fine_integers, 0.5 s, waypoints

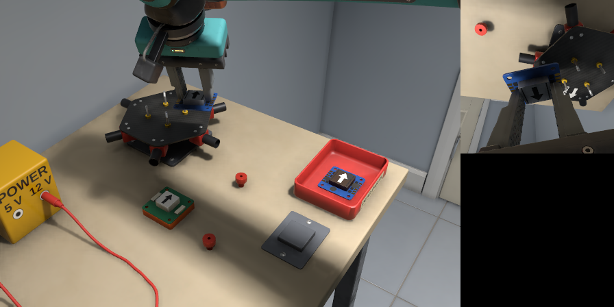R 778 -68 943, 12 -29 -95, 90 43 -2, 30. Camera 372 392 1329, 46 -61 -64, -81 -58 -2
77847,-6781,94296,15212,24314,-2732,2986

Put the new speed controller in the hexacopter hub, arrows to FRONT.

86549,-8733,90671,19966,19791,-4307,2387
